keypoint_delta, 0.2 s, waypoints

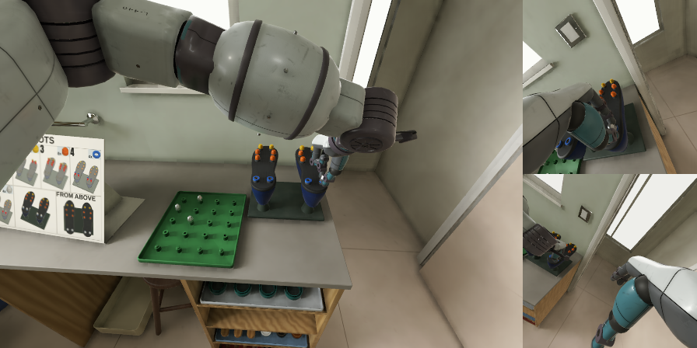R 449 45 202, 0 100 0, 5 0 100, 119, tips 21 -14 152, 30 130 154, 6 130 155. L 171 340 456, -1 100 7, 20 7 -98, 2, tips 24 -42 153, 29 -72 155, 9 -56 79. Base. Head 3 36. Camera 515, 0 59 81, 100 0 0

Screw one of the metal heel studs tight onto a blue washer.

R502501500499499501499499501t500500500i500500500 L503500501498500505500501496t503485495i499515493m500501501 B500500500
